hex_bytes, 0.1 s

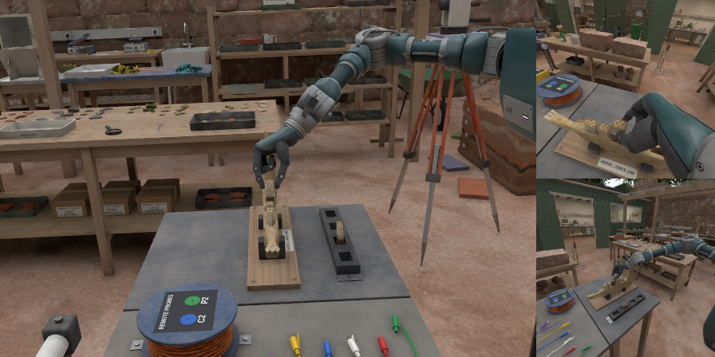R -13 390 1018, -6 86 -50, -100 -6 1, 8, tips 16 31 124, 16 62 126, 7 45 63, -10 43 56, -22 42 51. Base. Camera 558, -1 35 94, 100 4 0

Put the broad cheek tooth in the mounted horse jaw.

7E980781C7E280B7F2FFF800800800800800800800800800800800800800800800800800800
